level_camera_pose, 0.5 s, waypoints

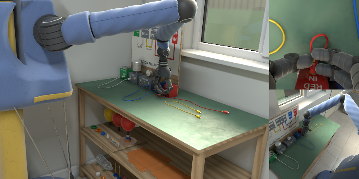R 195 539 1729, 5 100 4, -65 0 76, 0, tips 0 -13 160, 15 5 159, -15 13 161. Base. Camera 571, 1 29 96, 100 -4 0
R549635682505600504435500576000t500500500i500500500m500500500 B500500500

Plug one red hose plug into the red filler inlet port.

R549635683505600505435500576000t500505494i500502498m500494495 B500499500
